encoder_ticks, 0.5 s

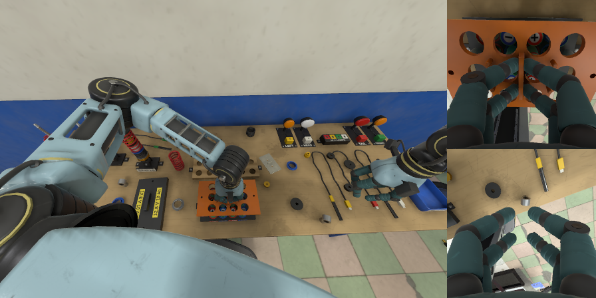R joints 90 78 -87 124 -88 92 -43, 390 -301 1039, 0 0 -100, -2 -100 0, 14, tips 18 -15 131, 19 15 131, -19 15 131, -19 -14 131. L joints 87 31 -108 130 -105 78 32, 291 63 926, 0 1 -100, 35 -94 -1, 0, tips 18 7 130, 19 -8 131, -19 -8 131, -19 7 130. Torso joints 757. Base. Camera 122 22 1447, 55 19 -81, 32 -95 0
3069,2934,1061,3453,1043,3100,1555,14,18,-15,131,19,15,131,-19,15,131,-19,-14,131,3036,2403,820,3528,853,2932,2407,0,18,7,130,19,-8,131,-19,-8,131,-19,7,130,757,0,0,2048

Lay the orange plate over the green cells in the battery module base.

3069,2934,1061,3453,1043,3100,1554,15,18,-15,131,19,16,132,-19,15,131,-19,-14,131,3020,2390,803,3511,832,2927,2409,0,18,-15,117,19,26,106,-19,25,107,-19,-24,108,757,0,0,2048
